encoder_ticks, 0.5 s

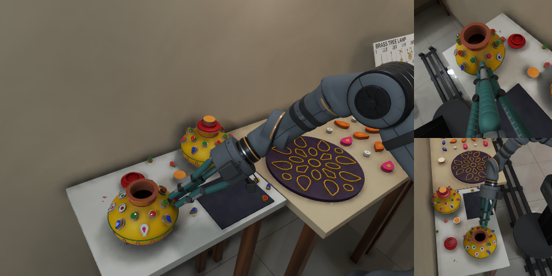R joints 103 -108 47 96 69 48 -171, 521 80 855, 32 68 -66, 92 -6 39, 14. Torso joints 667. Base. Camera 69 353 1426, 64 -49 -59, -57 -82 7
3225,818,2585,3135,2830,2593,108,14,667,0,0,2048

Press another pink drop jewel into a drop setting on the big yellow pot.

3209,847,2575,3137,2791,2601,128,26,667,0,0,2048
